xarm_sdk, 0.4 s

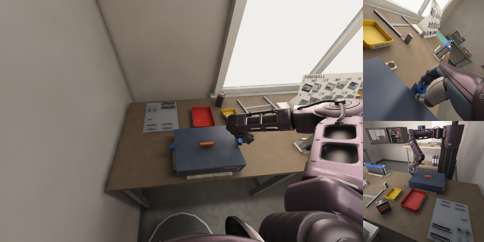R 415 -393 101, 0 0 -100, 1 -100 0, 18, tips 12 24 104, 20 55 105, 5 54 105, -8 34 50, -17 33 45. Base. Head -12 48. Camera 127 -20 657, 66 -14 -74, -21 -98 0
arm.set_servo_cartesian([415.2, -393.0, 101.2, -179.7, 0.1, 0.5])
arm.set_gripper_position(188)
arm.move_thumb(12.0, 23.9, 104.0)
arm.move_index(20.1, 54.7, 105.0)
arm.move_middle(5.2, 53.9, 105.0)
arm.move_ring(-7.9, 34.0, 49.9)
arm.move_little(-17.4, 32.9, 44.6)
base.move(0.0, 0.0, 0.0)
head.move(-12.1, 47.9)

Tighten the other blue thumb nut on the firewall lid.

arm.set_servo_cartesian([417.1, -394.1, 101.7, -180.3, 0.0, -45.4])
arm.set_gripper_position(33)
arm.move_thumb(15.0, 38.6, 99.4)
arm.move_index(19.0, 48.2, 103.3)
arm.move_middle(5.0, 47.1, 102.4)
arm.move_ring(-7.9, 35.0, 47.9)
arm.move_little(-17.4, 33.9, 43.6)
